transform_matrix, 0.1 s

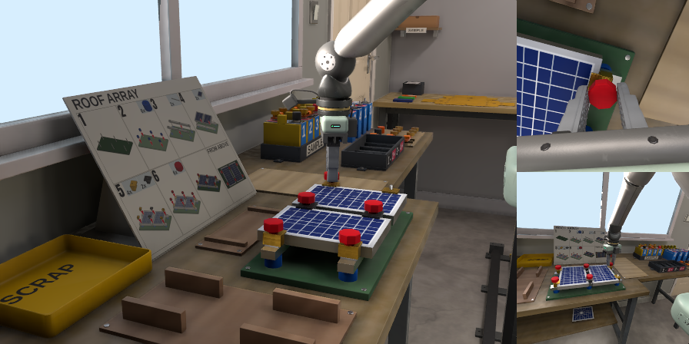R 250 -432 906, 0 0 -100, -94 -35 0, 30. Base. Camera 1302 -129 1197, -88 -39 -26, -40 92 -1
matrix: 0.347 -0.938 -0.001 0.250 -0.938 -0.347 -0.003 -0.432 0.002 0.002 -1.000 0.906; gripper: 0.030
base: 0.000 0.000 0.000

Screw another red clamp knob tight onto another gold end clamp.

matrix: 0.332 -0.943 -0.001 0.250 -0.943 -0.332 -0.003 -0.432 0.002 0.002 -1.000 0.906; gripper: 0.021
